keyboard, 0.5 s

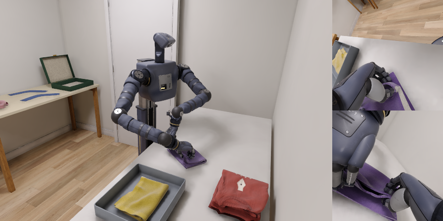R 131 702 1072, 23 96 16, 86 -27 44, 17, tips 15 32 124, 21 64 126, 4 63 125, -13 62 122, -28 63 109. L 56 703 1194, 35 93 9, 80 -34 50, 19, tips 15 -30 124, 21 -64 125, 4 -64 125, -13 -64 122, -27 -64 109. Base. Camera 742, 1 36 93, 100 -2 0

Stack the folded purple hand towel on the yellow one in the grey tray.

R> a7 r2 s3 z21 thumb 1 -11 0 index 0 13 0 middle 0 12 0 ring 0 14 0 little 0 14 0 L> a8 r2 s3 z20 thumb 0 8 0 index 0 -9 0 middle 1 -10 0 ring 0 -9 0 little 0 -11 0
